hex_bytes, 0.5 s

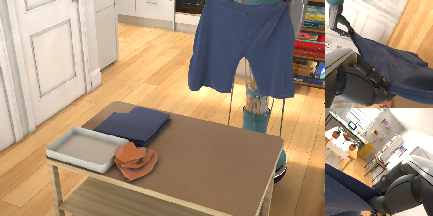R 206 450 1925, -27 91 -32, -58 -42 -70, 0, tips 14 39 125, 25 48 125, 4 49 126. L 524 444 1787, -16 93 -34, 87 -3 -50, 0, tips 16 -37 126, 23 -51 126, 5 -50 127. Base. Camera 1829, 0 47 88, 100 0 0

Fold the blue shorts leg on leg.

7FF7259EB800800800FFF8008008008008008008008008008BE7EB9F8800800800FFF800800800800800800800800800800800800
